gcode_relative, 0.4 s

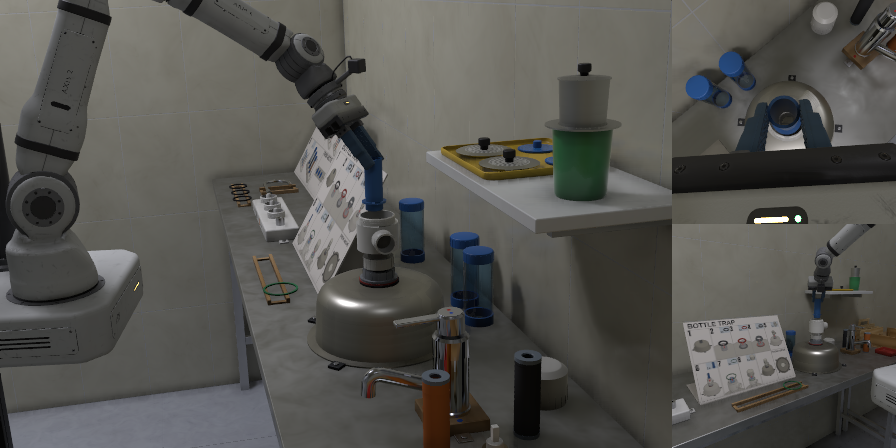R 624 79 1140, 53 -28 -80, -46 -89 1, 31. Base. Camera 541 -1383 1450, 1 96 -28, 100 -2 -5

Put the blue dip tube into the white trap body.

G91 G1 X2.2 Y-1.1 Z-35.7 A-0.3 B0.2 C0.0 S19.6
